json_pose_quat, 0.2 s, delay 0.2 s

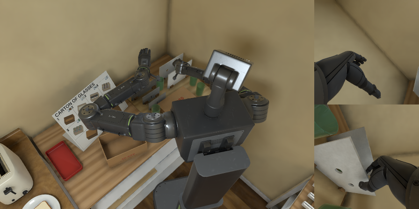R 732 -103 1010, 31 -49 -82, 91 40 11, 15, tips 13 20 104, 13 58 105, 5 37 63, -8 33 56, -18 33 50. L 566 145 1288, 71 -20 -67, -65 18 -74, 81, tips 13 10 103, 18 -89 104, 3 -90 105, -10 -90 102, -24 -88 86. Base. Camera -378 305 2173, 58 -13 -81, -21 -98 0
{"right": {"position": [0.732, -0.103, 1.010], "rotation": [0.277, 0.535, 0.789, -0.121], "gripper": 0.015, "thumb": [0.013, 0.020, 0.104], "index": [0.013, 0.058, 0.105], "middle": [0.005, 0.037, 0.063], "ring": [-0.008, 0.033, 0.056], "little": [-0.018, 0.033, 0.050]}, "left": {"position": [0.566, 0.145, 1.288], "rotation": [0.244, -0.553, 0.727, -0.324], "gripper": 0.081, "thumb": [0.013, 0.010, 0.103], "index": [0.018, -0.089, 0.104], "middle": [0.003, -0.090, 0.105], "ring": [-0.010, -0.090, 0.102], "little": [-0.024, -0.088, 0.086]}, "base": [0.000, 0.000, 0.000]}

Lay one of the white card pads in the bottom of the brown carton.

{"right": {"position": [0.732, -0.103, 1.011], "gripper": 0.005, "thumb": [0.013, 0.026, 0.104], "index": [0.013, 0.050, 0.105]}, "left": {"middle": [0.003, -0.089, 0.105], "ring": [-0.011, -0.090, 0.102]}}
